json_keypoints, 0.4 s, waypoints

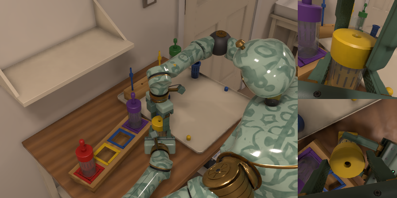R 469 8 133, 0 1 -100, -94 33 0, 69. L 475 0 84, 60 -79 -13, -80 -60 0, 54. Base. Camera -66 707 1017, 48 -58 -66, -79 -61 -4
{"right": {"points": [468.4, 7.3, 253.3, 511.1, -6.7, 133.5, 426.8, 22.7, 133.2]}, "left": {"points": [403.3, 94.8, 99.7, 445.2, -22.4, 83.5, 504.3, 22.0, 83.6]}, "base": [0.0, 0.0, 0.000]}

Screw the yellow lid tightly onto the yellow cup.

{"right": {"points": [469.0, 6.6, 253.2, 511.2, 23.4, 133.5, 427.5, -7.4, 132.9]}, "left": {"points": [403.7, 94.8, 99.3, 449.5, -19.5, 83.1, 500.7, 18.8, 83.0]}, "base": [0.1, 0.0, 0.000]}
